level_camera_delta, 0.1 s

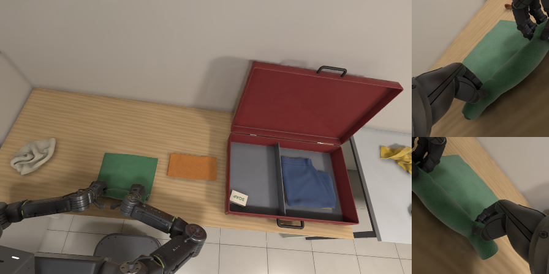R -218 1138 230, 0 100 -6, -1 6 100, 5, tips 16 31 104, 19 50 106, 4 48 105, -11 42 103, -23 44 92. L -375 1138 240, 0 100 -6, -18 -6 -98, 3, tips 14 -34 103, 13 -50 105, 2 -48 105, -11 -44 103, -23 -45 92. Base. Camera 1965, 11 89 45, 99 -12 0

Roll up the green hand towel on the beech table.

R501498511481500499495t501530484i497480492m500492496r500500500l500500500 L495498511481499504497t503473485i503519492m501508496r500502500l500499500 B500500500
